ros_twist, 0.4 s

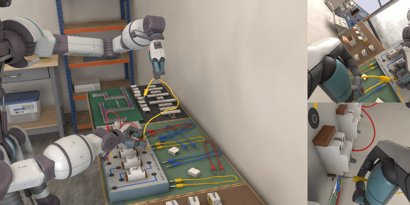R 627 109 107, 80 42 -44, -39 91 16, 0, tips 24 43 132, 27 70 135, 9 55 79. L 663 197 376, 1 -3 -100, -47 88 -3, 0, tips 24 -48 134, 28 -64 136, 9 -56 78. Base. Camera 1005 -1167 843, -24 89 -38, 97 24 -4

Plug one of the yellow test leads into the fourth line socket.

right_twist: {linear: {x: -0.001, y: 0.000, z: -0.005}, angular: {x: 0.00, y: -0.02, z: 0.00}}
right_gripper: {position: 0.000}
right_thumb: {thumb_x: 0.000, thumb_y: 0.000, thumb_z: 0.000}
right_index: {index_x: 0.000, index_y: 0.000, index_z: 0.000}
right_middle: {middle_x: 0.000, middle_y: 0.000, middle_z: 0.000}
left_twist: {linear: {x: 0.000, y: 0.000, z: 0.000}, angular: {x: 0.00, y: 0.00, z: 0.00}}
left_gripper: {position: 0.000}
left_thumb: {thumb_x: 0.000, thumb_y: 0.000, thumb_z: 0.000}
left_index: {index_x: 0.000, index_y: 0.000, index_z: 0.000}
left_middle: {middle_x: 0.000, middle_y: 0.000, middle_z: 0.000}
cmd_vel: {linear: {x: 0.000, y: 0.000}, angular: {z: 0.000}}
